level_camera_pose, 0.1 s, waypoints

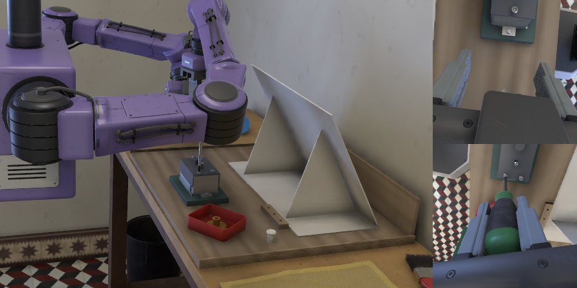R 0 438 1439, 0 100 -1, 78 1 62, 30. L -31 548 1613, 14 82 -55, -97 0 -25, 78. Base. Camera 1486, 2 34 94, 100 -7 0
R500609610500600499578501562030 L492637653514582445403500475078 B500500500

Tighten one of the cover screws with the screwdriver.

R500611610499600500599501514000
